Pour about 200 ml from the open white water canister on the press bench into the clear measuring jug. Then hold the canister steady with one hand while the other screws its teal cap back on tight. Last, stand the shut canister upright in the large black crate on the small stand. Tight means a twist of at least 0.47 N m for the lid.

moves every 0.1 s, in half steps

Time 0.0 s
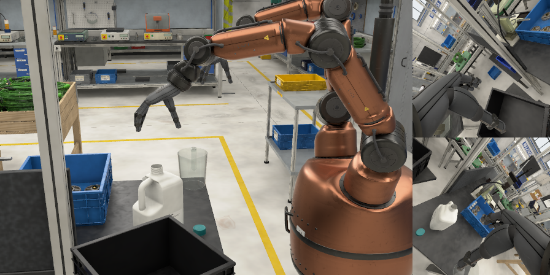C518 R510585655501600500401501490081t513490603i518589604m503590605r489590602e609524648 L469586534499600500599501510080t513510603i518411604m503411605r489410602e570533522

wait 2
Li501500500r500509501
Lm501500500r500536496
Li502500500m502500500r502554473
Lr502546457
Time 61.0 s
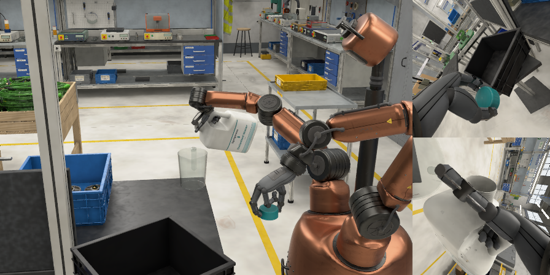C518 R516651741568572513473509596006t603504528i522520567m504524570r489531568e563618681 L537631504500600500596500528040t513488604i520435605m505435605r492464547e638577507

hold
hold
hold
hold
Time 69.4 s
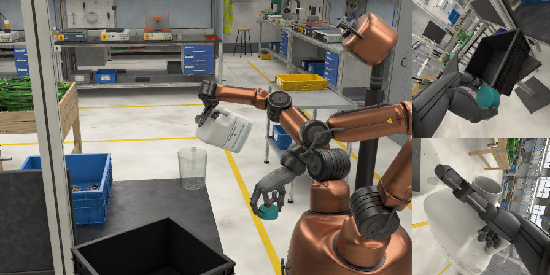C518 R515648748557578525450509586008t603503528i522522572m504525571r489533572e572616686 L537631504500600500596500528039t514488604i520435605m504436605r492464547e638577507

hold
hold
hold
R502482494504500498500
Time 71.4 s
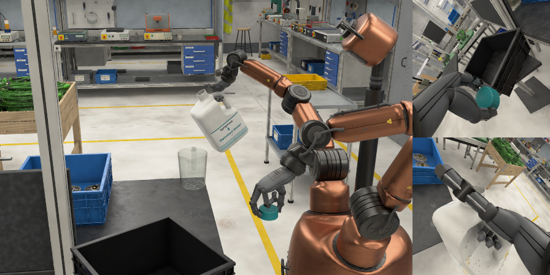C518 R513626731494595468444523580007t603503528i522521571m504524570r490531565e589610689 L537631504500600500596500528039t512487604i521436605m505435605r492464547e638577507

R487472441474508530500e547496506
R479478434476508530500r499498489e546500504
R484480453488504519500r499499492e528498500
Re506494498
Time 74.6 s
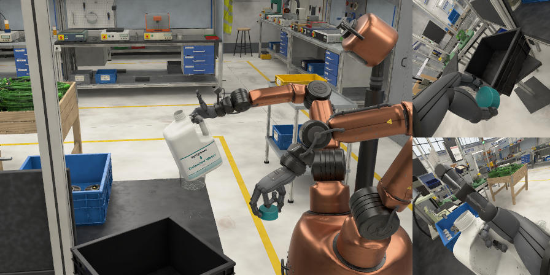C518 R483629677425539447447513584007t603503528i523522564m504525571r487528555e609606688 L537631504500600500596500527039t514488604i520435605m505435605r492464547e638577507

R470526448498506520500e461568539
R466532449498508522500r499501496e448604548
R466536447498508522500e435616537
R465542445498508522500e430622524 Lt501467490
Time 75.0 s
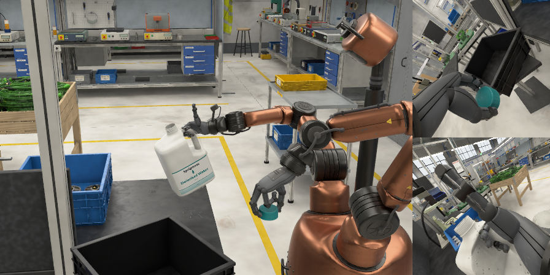C518 R475638666417522449450508586007t603503528i523522564m504524570r486528553e598629698 L537631504500600500596500528039t514488604i520435605m505435605r492464547e638577507

R470550452498508522500
R479556468500508520500e456596502
R488560481501506518500e476566496 Le500498500
R497558492503504514500e488544495
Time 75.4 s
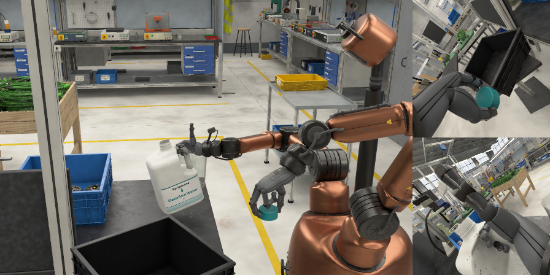C518 R469653660412507453453504588007t603503528i523522564m504524570r486528552e587654699 L537631504500600500596500528039t513488604i520436605m505435605r492464547e638577507

R502554498503504510500e498528498
R504546500503502508500e500520498
R506536498504500506500e502508500
R504542496502500500500r500502498e498496500
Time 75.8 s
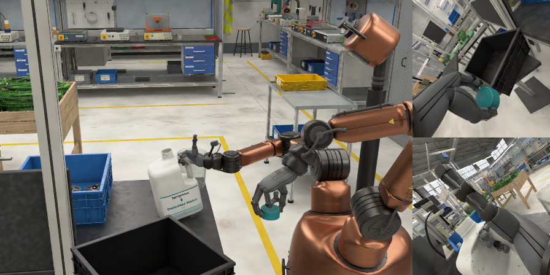C518 R471661661411502454454499589007t603503528i523522564m504524570r486527552e588660698 L538630504500600500596500527039t513488604i520436605m505435605r492464547e638577507

R500540496m500499499r500502497e498496500
R500540498m500499498e498504498 L494500500
R502540496i500500499m500499497r499502496e498508498
R500538496498500498500i500500498m500500499e498512498
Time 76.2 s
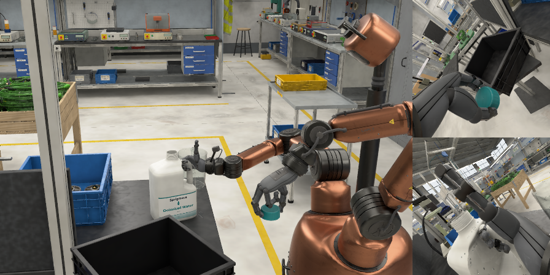C518 R472667661411503454454499589006t603503528i523522563m504523567r486527551e588657699 L538631504500600500596500528039t513488604i520436605m505435605r492464547e638577507

R498532496e496508498
R504536498i500501498m500500499r499502496e500504500
R504542498498500498500m499500498e502516500
R504548500m499499497e500524498
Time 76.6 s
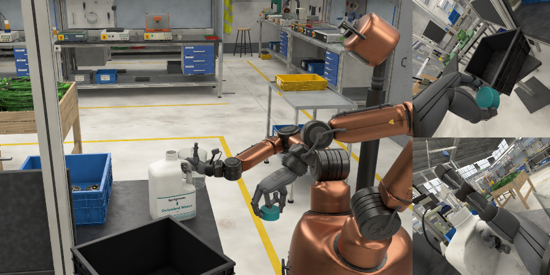C518 R472668660411505454454499589007t603503528i522524563m504523566r486526551e587654698 L538631504500600500596500528039t513488604i520436605m505435605r492464547e638577507

R504548500e502524500
R504538502e498518498 L498498500
R504532502e500512500
R504528504i500501499r499502496e500508500
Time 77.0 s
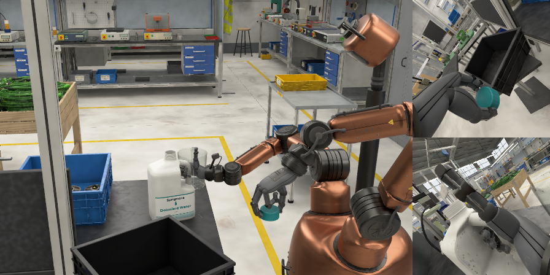C518 R472673660411504454454499589007t603503528i523523561m503522564r486526551e586654698 L537631504500600500596500528039t513488604i520436605m505435605r492464547e638577507

Ri500501498
hold
Ri501500498r499502495
Ri501500498
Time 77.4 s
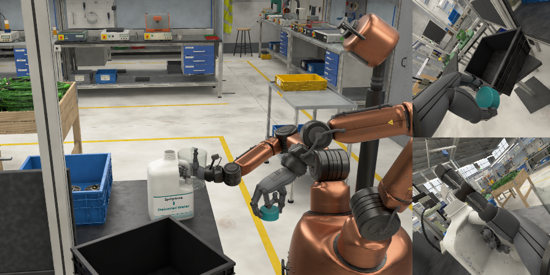C518 R472674660411504454454499589007t603503528i523524559m503522564r487526551e585654698 L537631503500600500596500528039t513488604i520436605m505435605r492464547e638577507

Ri501501498
Ri500501498
hold
R506524505
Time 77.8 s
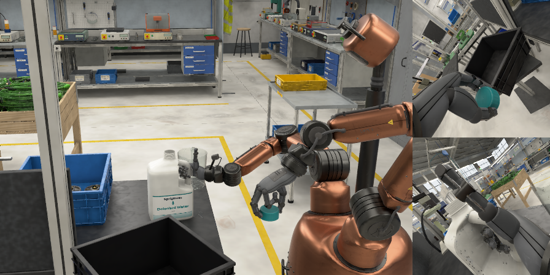C518 R472674660411504454454499589008t603503528i523525557m503522564r487526551e585654698 L537631504500600500596500527039t513488604i520436605m505435605r492464547e638577507

R506530503e500508500
R504536504e498506500
R502536504e498508500
R502536506e496512498
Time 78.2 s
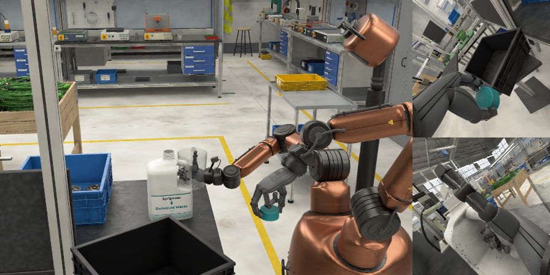C518 R471676659411504454454499589008t603503528i523525557m503522564r487526550e583653698 L537631504500600500596500528039t513488604i520436605m505435605r492464547e638577507

R504536506e498518498
R504534504e506526502
hold
hold
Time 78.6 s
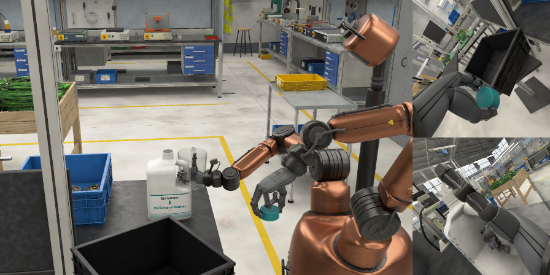C518 R471678659411504454454499589008t603503528i523525557m503522564r487526550e582654697 L537631504500600500596500528039t513488604i520436605m505435605r492464547e638577507

hold
Ri497505502m501504500
hold
Ri497505502m501503499
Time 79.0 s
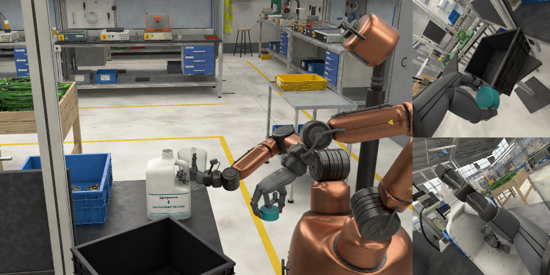C518 R470678659411504454454499589011t603503528i520529559m504525564r487526551e582654697 L537631503500600500596500528039t513488604i520436605m505435605r492464547e638577507

Ri497505502m501502498 Lt503467490
Ri498505502m500502497
Ri498505501m500502497
hold
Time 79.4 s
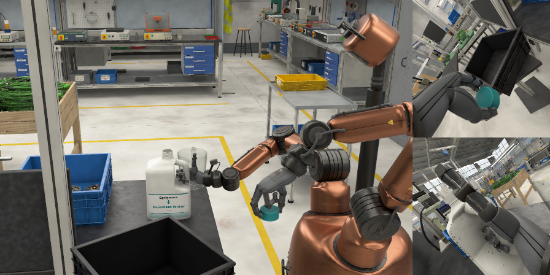C518 R470678659411504454454498589014t603503528i518533562m505528560r487526551e582654697 L537631503500600500596500528039t513488604i520436605m505435605r492464547e638577507

hold
hold
hold
hold
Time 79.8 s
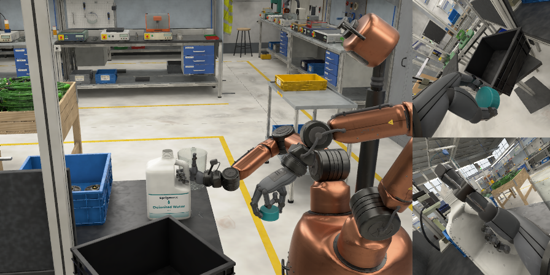C518 R470678659411504454454498589015t603503528i517534562m505528560r487526551e582654697 L537631503500600500596500528039t513488604i520436605m505435605r492464547e638577507

hold
hold
hold
hold
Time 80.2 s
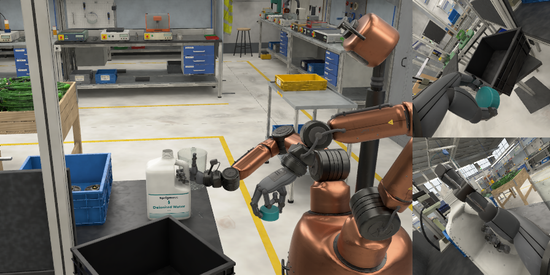C518 R470678659412504454454498589015t603504528i517534562m505528560r487526551e582654697 L537631503500600500596500528039t513488604i520436605m505435605r492464547e638577507

hold
hold
hold
hold
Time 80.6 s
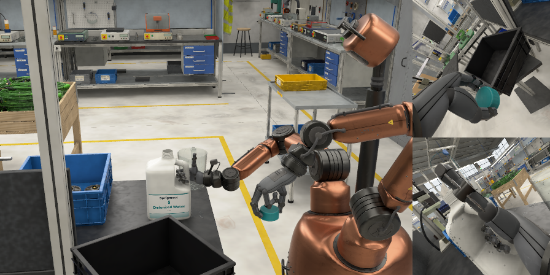C518 R470678659412504454453498589015t603504528i517534562m505528560r487526551e582654697 L537631503500600500596500528039t513488604i520436605m505435605r492464547e638577507

R509520509496502496500
R509518509
R509514507496502496500
R509506507496502494500
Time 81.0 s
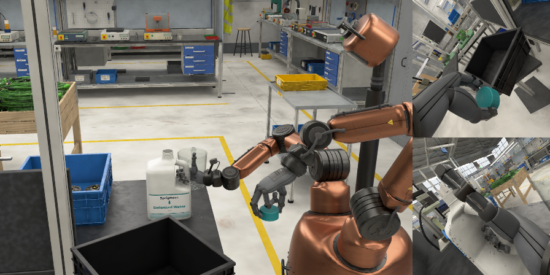C518 R470678659412505453453500588015t603504528i517534562m505528560r487526550e582653697 L537631504500600500596500528039t513488604i520436605m505435605r492464547e638577507

R509498507495502492500
R509486507497502490500
R508472505499500488500
R510460505501500484500
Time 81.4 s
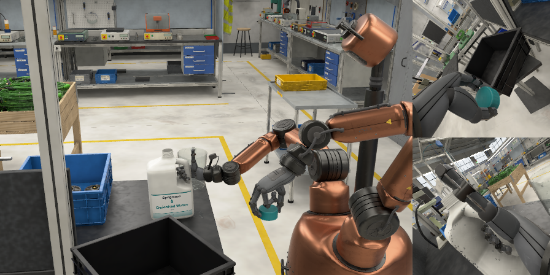C518 R471675660412509453454506588015t603504528i517535562m505528560r485526549e583648698 L537631504500600500596500527039t513488604i520436605m505435605r492464547e638577507

R512452505502500478500
R513448507504498474500
R513444509506498471500
R515442509508498469500
